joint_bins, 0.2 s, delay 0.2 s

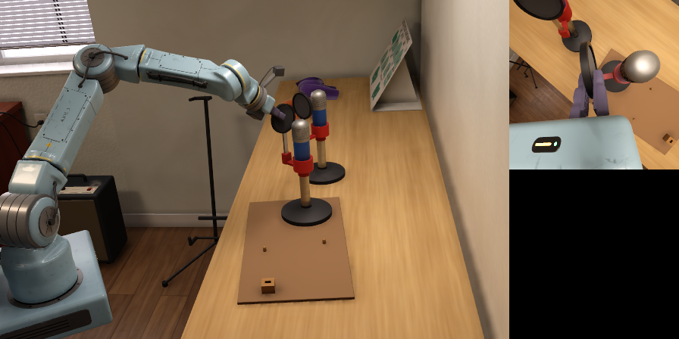R joints -52 54 -75 92 81 58 93, 722 136 286, 70 19 -69, 31 -95 6, 7. Torso joints 528. Base. Camera 167 -1253 851, 29 85 -43, 93 -36 -10

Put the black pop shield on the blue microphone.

128 127 129 129 130 128 126 0 128 128 128 128
